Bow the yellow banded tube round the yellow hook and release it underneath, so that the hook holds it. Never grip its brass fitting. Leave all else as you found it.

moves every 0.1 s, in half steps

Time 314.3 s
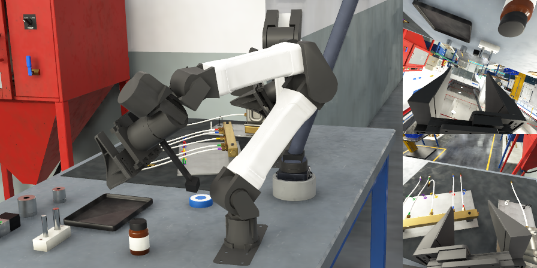C515 R515605729416553513501479598075 L451607558433554550455523414075

L500500500500500500496
L501500512504500496500
L504500534511502491490
L505500563515504483500
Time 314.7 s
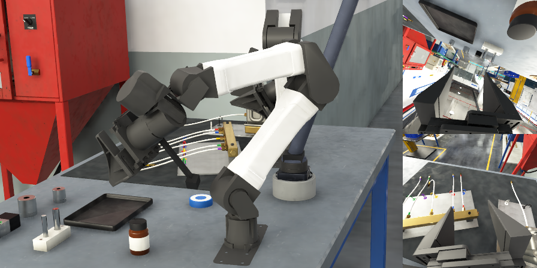C515 R515605729416553513501479598075 L451607563436555553455529416065

L508502587522504478491
L510506611524502470500
L512508631527502464491
L513508645525502462500
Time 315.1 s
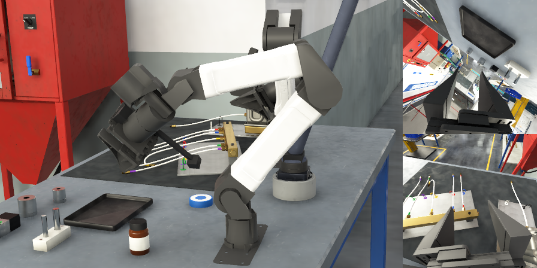C515 R515605729416553513501479598075 L453607586450557565460552424047

L513510651523502460492
L513514651521502459500
L511512653517500459491
L509510651515500463500
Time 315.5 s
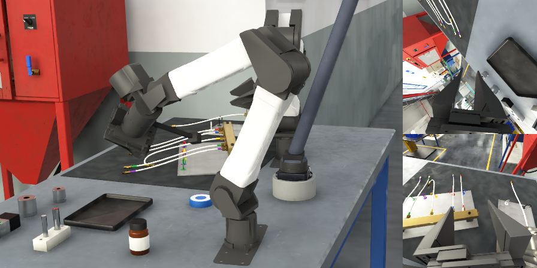C515 R515605729416553513501479598075 L456610616468559574477571433030

L511510653513502465491
L513518649511502463500
L511522653507502462500
L513526651505502462500
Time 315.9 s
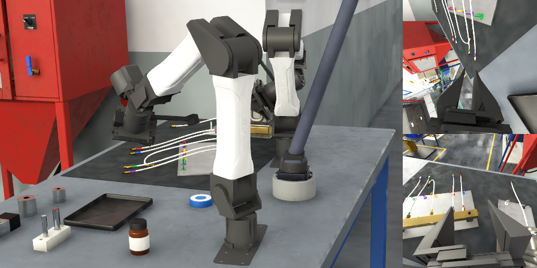C515 R515605729416553513501479598075 L458613646485560578496579439021

L515526648503502462500
L514532641501502462500
L514534639501502462500
L516540615498502466500
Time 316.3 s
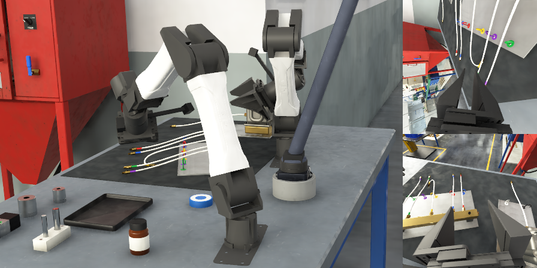C515 R515605729416553513501479598075 L460618674500561580515579440021

L516540589496502472500
L513538565496502478500
L509532547497502484500
L506524531
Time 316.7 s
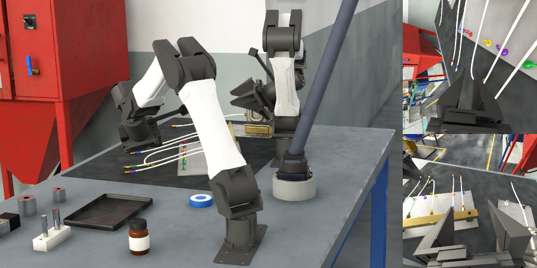C515 R515605729416553513501479598075 L462624686509561578525575439021

L505518518498500494500
L505510510
L504506506
hold
hold
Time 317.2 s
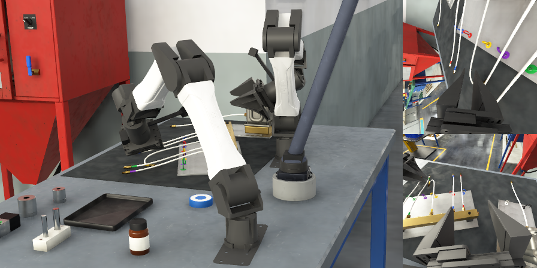C515 R515605729416553513501479598075 L462625687510562578527574438021

L502504504
L503514514498500496500
L504524522499500492500
L506528529499500492500
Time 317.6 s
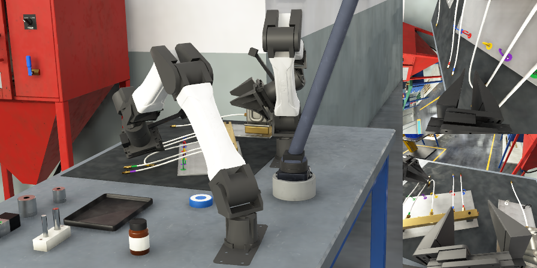C515 R515605729416553513501479598075 L463628690512562578529573438021

L506528531498500494500
L506524531498500496500
L506520525
L503514516
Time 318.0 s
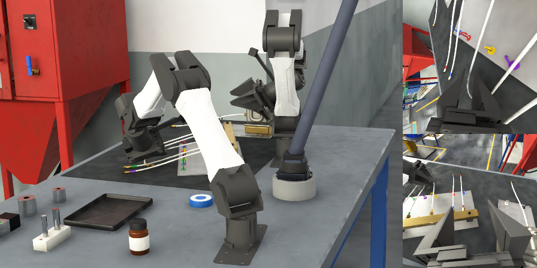C515 R515605729416553513501479598075 L464632695513562577530572437021

hold
L500506502
L502506500500500500479
hold
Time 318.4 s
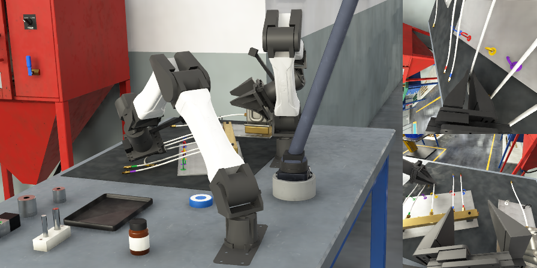C515 R515605729416553513501479598075 L464632696513562578530572438002

L500508500
hold
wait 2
L500490502499504508500
L498474502501508518500
